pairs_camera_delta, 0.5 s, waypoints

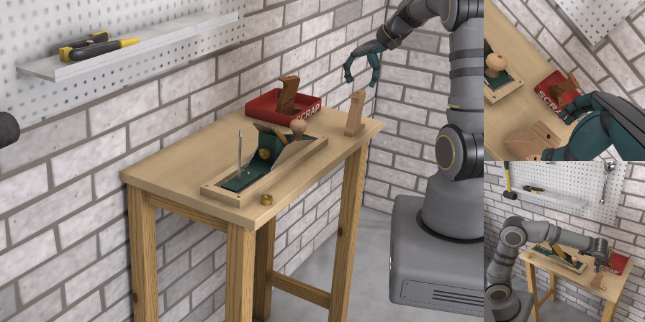R 295 -199 1629, -3 90 44, -83 -27 50, 46, tips 13 10 104, 20 68 105, 5 69 105. Base. Camera 669, 3 -90 -44

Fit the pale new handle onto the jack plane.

position x=-1 y=+12 z=+9 rotation rx=+0.0 ry=-1.5 rz=-0.7 grip=-6 thumb thumb_x=+0 thumb_y=+4 thumb_z=+0 index index_x=+0 index_y=-2 index_z=+0 middle middle_x=+0 middle_y=-1 middle_z=+0 | base forward=+0 left=+0 turn_left=+0.0
